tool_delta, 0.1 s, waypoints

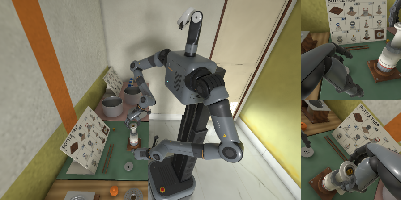R -99 713 743, 2 100 -1, -95 2 -31, 53, tips 16 11 124, 27 80 125, 6 80 124, -14 42 56. L -42 802 580, -7 82 57, 99 -1 14, 58, tips 16 4 124, 28 -97 125, 6 -44 75, -13 -40 66. Base. Camera 930, 2 54 84, 100 -4 0

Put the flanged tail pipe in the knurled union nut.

R499500508500500500486t501515498i499492499m500492498r500500501 L500499499500501500499t500500500i500500500m500500500r500500501 B500500501
